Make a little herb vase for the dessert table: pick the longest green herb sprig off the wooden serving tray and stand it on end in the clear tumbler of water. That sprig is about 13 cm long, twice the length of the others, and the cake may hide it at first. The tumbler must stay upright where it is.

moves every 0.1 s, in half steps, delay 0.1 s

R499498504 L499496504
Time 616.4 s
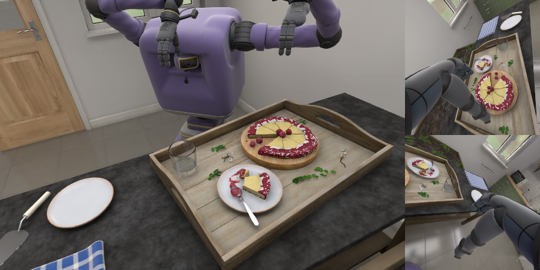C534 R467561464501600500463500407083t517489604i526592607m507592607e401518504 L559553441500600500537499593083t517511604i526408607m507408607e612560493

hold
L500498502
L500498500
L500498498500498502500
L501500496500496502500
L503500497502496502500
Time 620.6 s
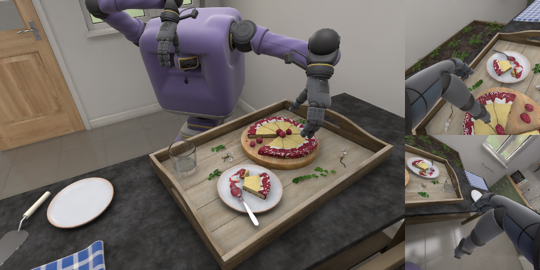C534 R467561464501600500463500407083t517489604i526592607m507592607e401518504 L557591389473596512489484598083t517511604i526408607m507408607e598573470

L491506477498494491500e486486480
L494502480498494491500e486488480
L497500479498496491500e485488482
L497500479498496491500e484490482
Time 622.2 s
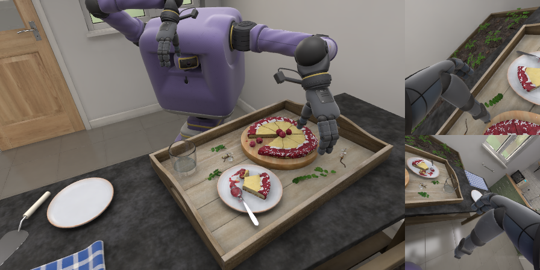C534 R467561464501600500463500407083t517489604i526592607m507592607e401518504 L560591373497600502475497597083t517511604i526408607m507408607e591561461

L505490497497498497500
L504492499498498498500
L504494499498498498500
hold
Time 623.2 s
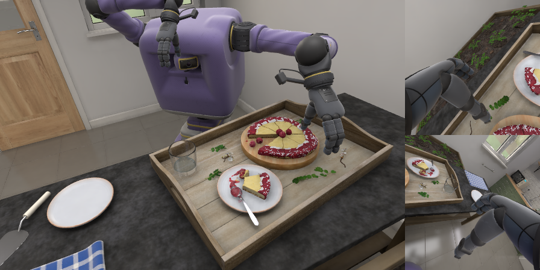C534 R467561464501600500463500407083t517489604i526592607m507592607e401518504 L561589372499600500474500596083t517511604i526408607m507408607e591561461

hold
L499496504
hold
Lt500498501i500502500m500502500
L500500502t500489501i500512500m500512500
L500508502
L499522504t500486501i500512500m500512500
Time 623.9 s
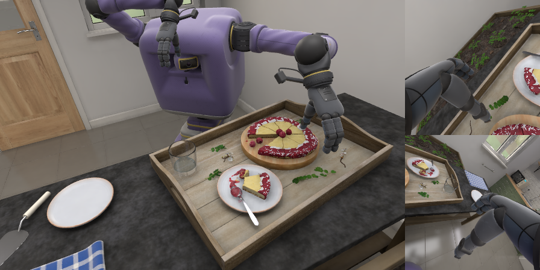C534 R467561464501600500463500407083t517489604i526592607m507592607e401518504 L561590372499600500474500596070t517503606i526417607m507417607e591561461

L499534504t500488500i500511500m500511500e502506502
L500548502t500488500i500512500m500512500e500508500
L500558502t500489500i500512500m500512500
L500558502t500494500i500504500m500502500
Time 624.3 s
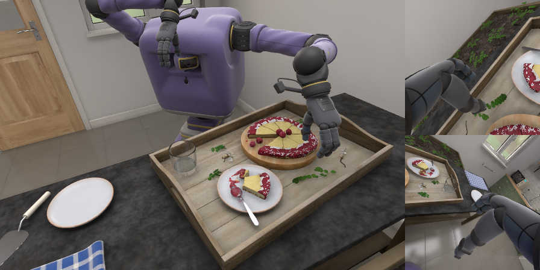C534 R467561464501600500463500407083t517489604i526592607m507592607e401518504 L561601372499600500474500596044t517489606i526430607m507430607e592563462

L500550502t500501500i500502500m500502500
L498534502t500497499i500504499m500503499
L497520503t501483497i500515497m500509499
L497506503t500499500i500501500m500501500
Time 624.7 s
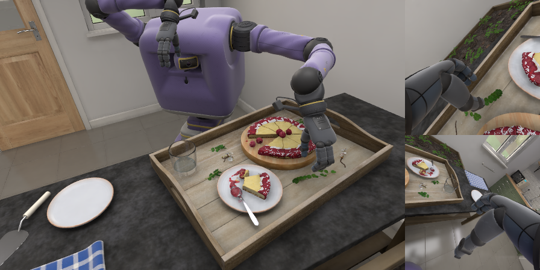C534 R467561464501600500463500407083t517489604i526592607m507592607e401518504 L561610372499600500474500597038t517487605i526433606m507433606e592566462

L500500502500500498500t500501500i500499500m500499500
hold
hold
hold
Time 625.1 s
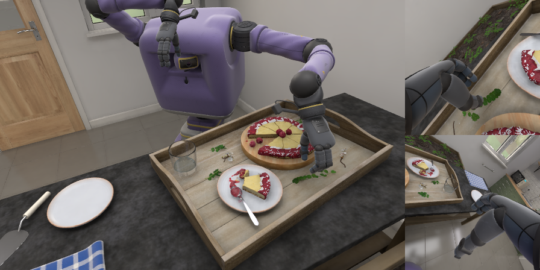C534 R467561464501600500463500407083t517489604i526592607m507592607e401518504 L561611372500600500474500597035t517485605i526434606m507434606e592566462

L499500506
L497508505500502500500
L495520505500506500500
L493532505498506500500
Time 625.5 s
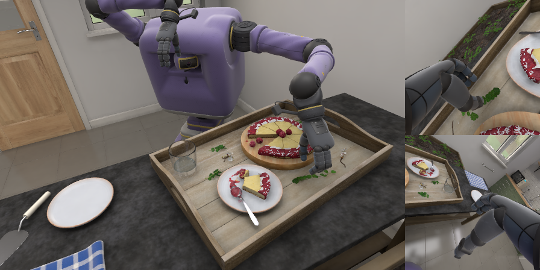C534 R467561464501600500463500407083t517489604i526592607m507592607e401518504 L560614373500600500477500597035t517485605i526434606m507434606e592566462

L495538505498506500500
L497540505
L497534503
L498524502
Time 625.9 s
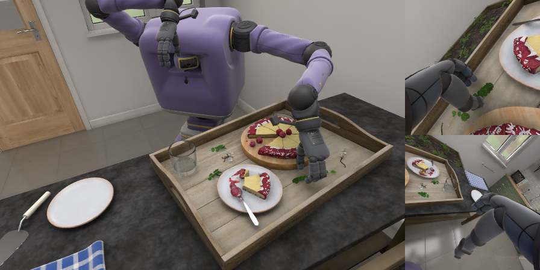C534 R467561464501600500463500407083t517489604i526592607m507592607e401518504 L560623373500600500479500598035t517485605i526434606m507434606e592569463

L500514502
L500508502
hold
hold
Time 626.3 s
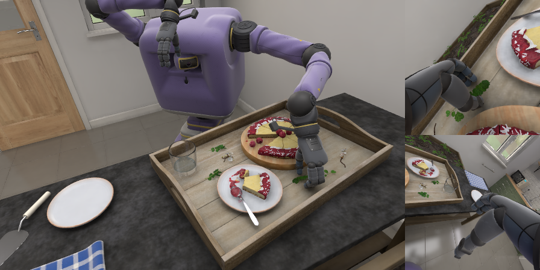C534 R467561464501600500463500407083t517489604i526592607m507592607e401518504 L560625373500600500479500598035t517485605i526434606m507434606e592570463

hold
L499500504
L499504504
hold
Lt500501501m500500501
hold
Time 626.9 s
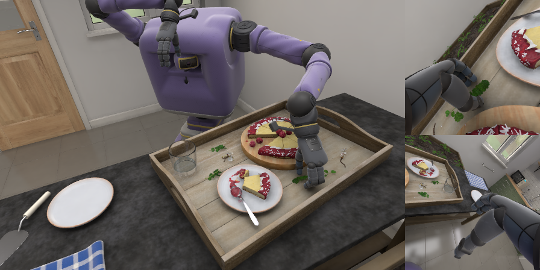C534 R467561464501600500463500407083t517489604i526592607m507592607e401518504 L560625373500600500479500598035t517485606i526434606m507434606e592570463

hold
L499502504
hold
Lt500495500i500505500m500505500
L499502504
Li500505500m500505500
Lt500494500i500505500m500505500
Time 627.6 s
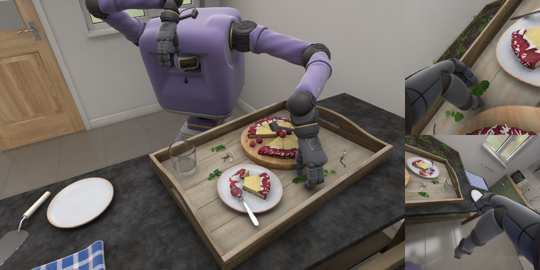C534 R467561464501600500463500407083t517489604i526592607m507592607e401518504 L560625373500600500479500598029t517484606i526439606m507439606e592570463

Li500505500m500505500
Lt500494499i500505500m500505500
Lt500492499i500505500m500505500
Li500505500m500505500
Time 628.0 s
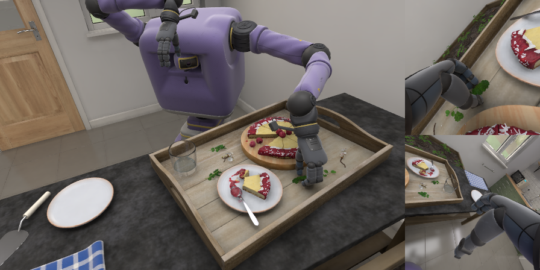C534 R467561464501600500463500407083t517489604i526592607m507592607e401518504 L560625373500600500479500598022t517482606i526444606m507444606e592570462

Li500505500m500505500
Lt501500500i500500501m500505500
Li500499500m500505500
Lm500506500
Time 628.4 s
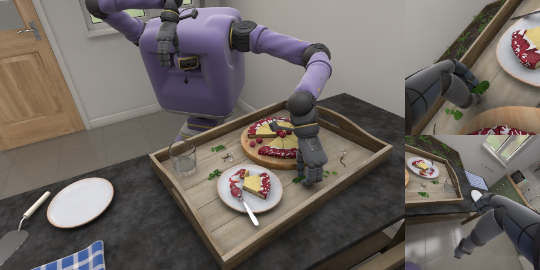C534 R467561464501600500463500407083t517489604i526592607m507592607e401518504 L560625373500600499479501598016t517480606i526448607m507448607e592570462

Lt500499500
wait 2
Lm500506500
Lt500496499i500502499m500502499
Lt501492499i500505498m500503499
Lt501489498i500507497m500504498
Lt501488497i500508497m500505498
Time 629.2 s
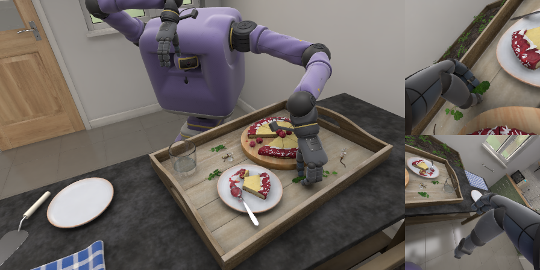C534 R467561464501600500463500407083t517489604i526592607m507592607e401518504 L560625373500600499479500598014t517478606i526449607m507449607e592570463

hold
Lt501489497
hold
hold
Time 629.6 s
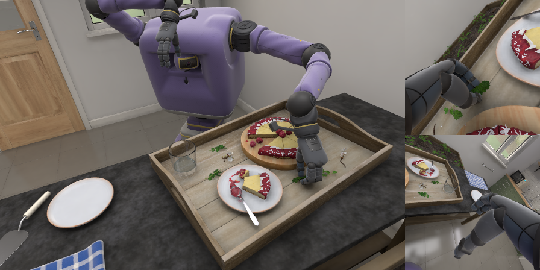C534 R467561464501600500463500407083t517489604i526592607m507592607e401518504 L560625373500600500478500598012t517477605i526449606m507449606e592570463

L499498504501500494500
L499496504503500488500
L497496503503500486500
L498496502503502488500
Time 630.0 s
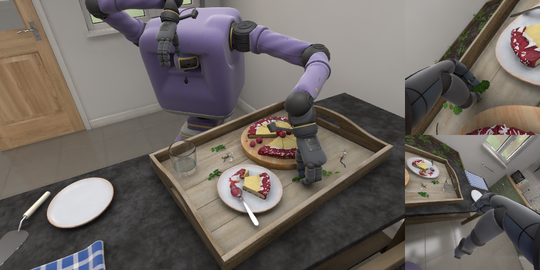C534 R467561464501600500463500407083t517489604i526592607m507592607e401518504 L560625373506600501478500598009t517475605i526451606m507451606e590570461

L498496502
L498494502500500498500
L499490504
L499486504
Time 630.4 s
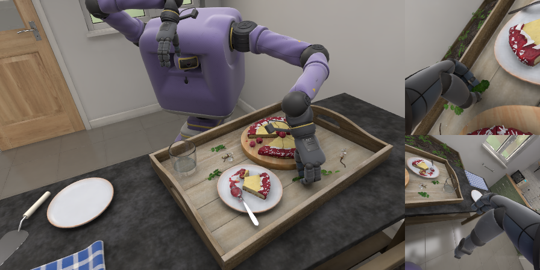C534 R467561464501600500463500407083t517489604i526592607m507592607e401518504 L560624373509600502479500598009t517475605i526451606m507451606e590570461

L499482504
L500480502e497490495
L500476502
L499470504t500495499i500504499m500501500
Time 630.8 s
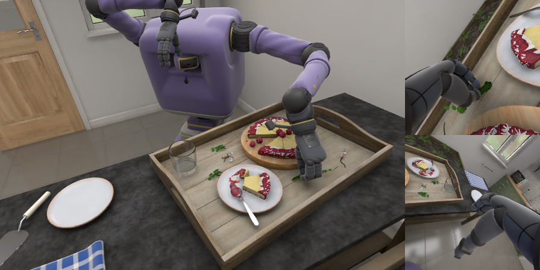C534 R467561464501600500463500407083t517489604i526592607m507592607e401518504 L560621373509600502479500598002t517470604i526453605m507453605e590568461

L499460504
L499452504m500501500
L497446503t501495499i500505498m500502500
L497446503
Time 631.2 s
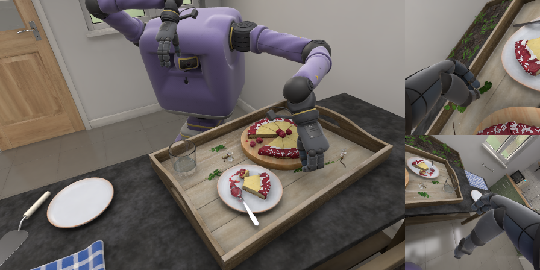C534 R467561464501600500463500407083t517489604i526592607m507592607e401518504 L560612373509600502479500598001t517470604i526454605m507454605e591566461

L500452502t501494499i500505498
L500460502
L499470504i500505498m500502499
L497480503t500493498i500506498m500503499
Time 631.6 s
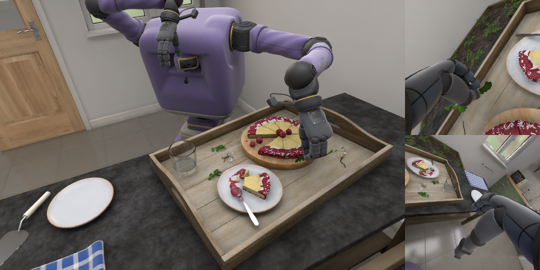C534 R467561464501600500463500407083t517489604i526592607m507592607e401518504 L560603373509600502479500598000t517470605i526454606m507454606e591564461

hold
hold
hold
L499490504500500502500
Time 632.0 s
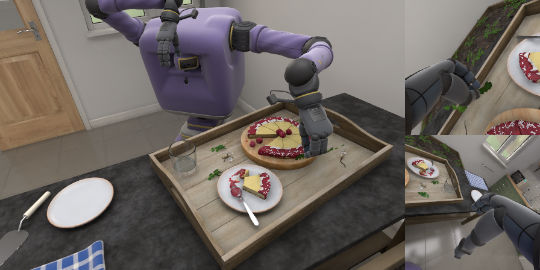C534 R467561464501600500463500407083t517489604i526592607m507592607e401518504 L560602373509600502479500598000t517470605i526455606m507455606e591563461

L499484504499502506500
L497476503499502514500
L491468504500502520500
L478458507500502527500
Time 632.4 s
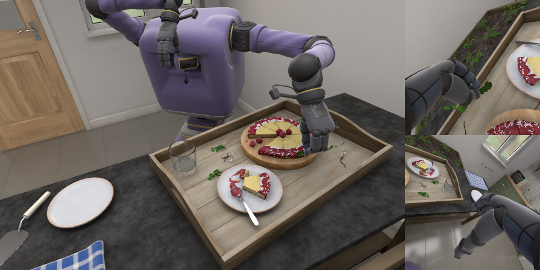C534 R467561464501600500463500407083t517489604i526592607m507592607e401518504 L558597373497600502480498598000t517470605i526455606m507455606e592563462

L465452511499504531500
L450450513498504534500
L437450517500504537500e497492497
L422452518500504537500e493492494
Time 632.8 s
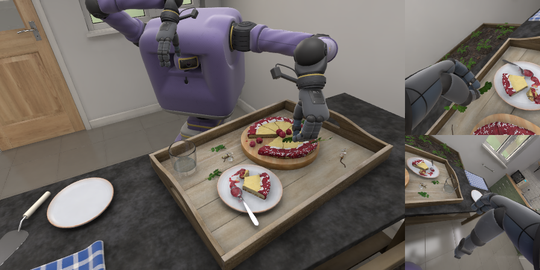C534 R467561464501600500463500407083t517489604i526592607m507592607e401518504 L548588375475597502483493598000t517470605i526455606m507455606e592561462

L412454519498504534500e488498489
L405460520498504534500e487502487
L403464521500504535500e485502486
L401468521500504535500
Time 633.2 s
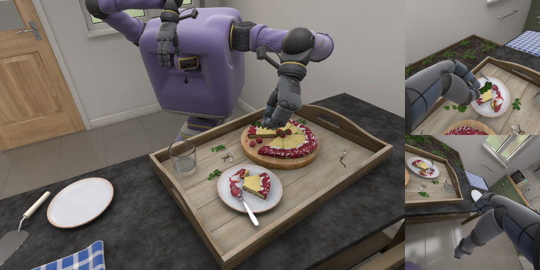C534 R467561464501600500463500407083t517489604i526592607m507592607e401518504 L524579380447585503489489599000t517470605i526455606m507455606e590561460

L401470523498504534500
L399476522498504534500
L397478520500504535500
L399480521500502535500
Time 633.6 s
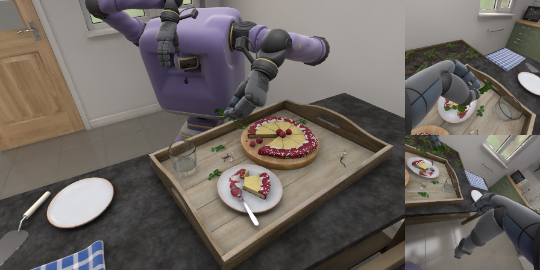C534 R467561464501600500463500407083t517489604i526592607m507592607e401518504 L504574383429571505494488599000t517470605i526455606m507455606e586563457

L403484521498502536500
L407488520498504536500e473520484
L415492516498504536500e471520483
L427494514498504534500
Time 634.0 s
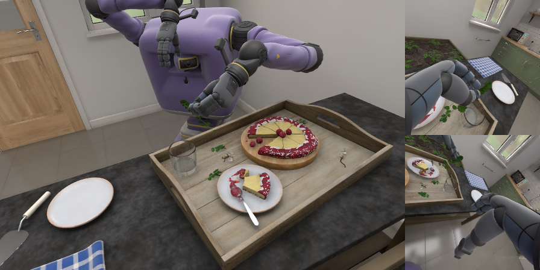C534 R467561464501600500463500407083t517489604i526592607m507592607e401518504 L484571387413549506500487599000t517470605i526455606m507455606e580567453

L442500514501504533500
L459502509500502529500
L474502506500500520500
L480504506499500512500
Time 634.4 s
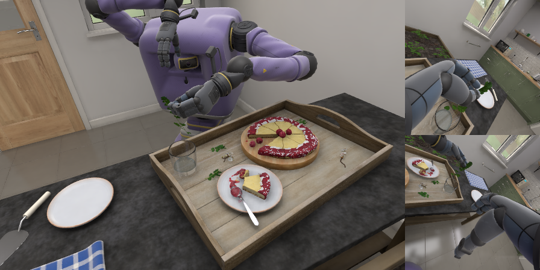C534 R467561464501600500463500407083t517489604i526592607m507592607e401518504 L474572389405530508504487599000t517470605i526455606m507455606e577573452

L484506507
hold
hold
hold
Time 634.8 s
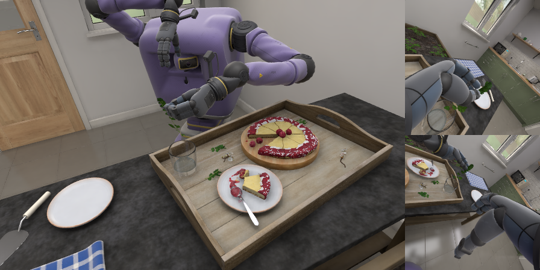C534 R467561464501600500463500407083t517489604i526592607m507592607e401518504 L472573389404528508505488599000t517470605i526455606m507455606e576574452

L500502502
L500510500
L502522498
L504532499
L505544497
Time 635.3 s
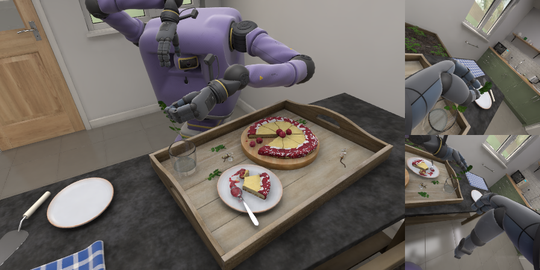C534 R467561464501600500463500407083t517489604i526592607m507592607e401518504 L473578389404528508505488599000t517470605i526455606m507455606e576576452

L503552495
L499556496
L495556497
L495548497
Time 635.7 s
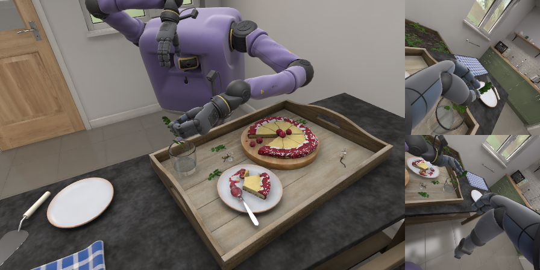C534 R467561464501600500463500407083t517489604i526592607m507592607e401518504 L473589387404528508505488599000t517470605i526455606m507455606e575581453

L495540497e490510498
L496530499
L496522501
L496516501
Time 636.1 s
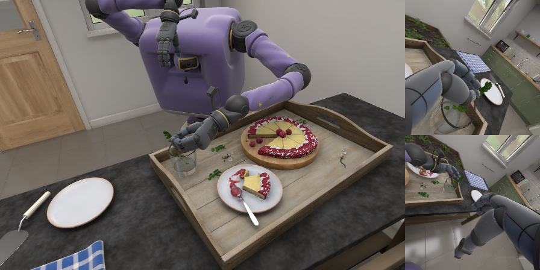C534 R467561464501600500463500407083t517489604i526592607m507592607e401518504 L472598386404528508505488599000t517470605i526455606m507455606e574583453

L495510503
L497504503
hold
hold
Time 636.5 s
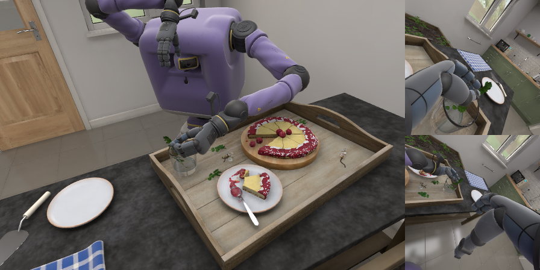C534 R467561464501600500463500407083t517489604i526592607m507592607e401518504 L472600386404528508505488599000t517470605i526455606m507455606e573584453

L499500504
L499504504t501494498i500504498m500502499
Lt500498500i500501500m500501500
Lt500501500i500499500m500499500
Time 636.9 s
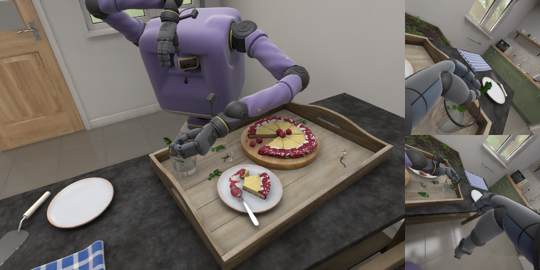C534 R467561464501600500463500407083t517489604i526592607m507592607e401518504 L472601386404528508505488599000t517470605i526455606m507455606e573585453

Lt500503500i500497500m500497500
Lt500505500i500495500m500495500
Lt500511500i500487500m500487500
Lt500508500
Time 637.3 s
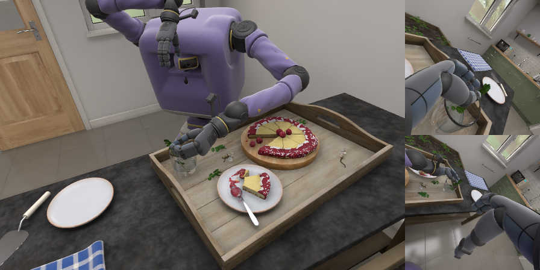C534 R467561464501600500463500407083t517489604i526592607m507592607e401518504 L472601386404528508505488599011t517475605i526449606m507449606e573585453

Lt500504500
Lm500496500
Lm500497501
hold
